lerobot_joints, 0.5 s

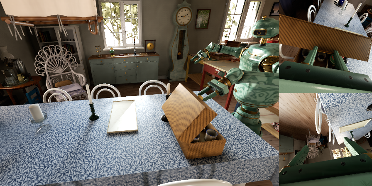R joints 100 56 -80 128 80 -86 -94, 532 -179 359, 74 20 -64, -27 96 -1, 109. L joints 66 98 -62 120 57 -62 86, 496 543 316, 76 35 -55, 43 -90 1, 50. Torso joints 314. Base. Camera 613 1296 683, 30 -84 -44, -95 -32 -3
{"right_j1.pos": 100.1, "right_j2.pos": 56.1, "right_j3.pos": -79.7, "right_j4.pos": 128.2, "right_j5.pos": 80.5, "right_j6.pos": -85.5, "right_j7.pos": -94.3, "right_grip.pos": 99, "left_j1.pos": 66.3, "left_j2.pos": 98.0, "left_j3.pos": -61.9, "left_j4.pos": 119.9, "left_j5.pos": 57.2, "left_j6.pos": -61.6, "left_j7.pos": 85.6, "left_grip.pos": 45, "t1.pos": 314.1, "forward.pos": 0.0, "left.pos": 0.0, "turn_left.pos": 0.0}

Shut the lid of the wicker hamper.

{"right_j1.pos": 100.1, "right_j2.pos": 56.0, "right_j3.pos": -79.7, "right_j4.pos": 128.2, "right_j5.pos": 80.5, "right_j6.pos": -85.5, "right_j7.pos": -94.3, "right_grip.pos": 99, "left_j1.pos": 64.7, "left_j2.pos": 101.2, "left_j3.pos": -65.2, "left_j4.pos": 124.5, "left_j5.pos": 51.8, "left_j6.pos": -59.6, "left_j7.pos": 91.3, "left_grip.pos": 43, "t1.pos": 314.1, "forward.pos": 0.0, "left.pos": 0.1, "turn_left.pos": 0.0}
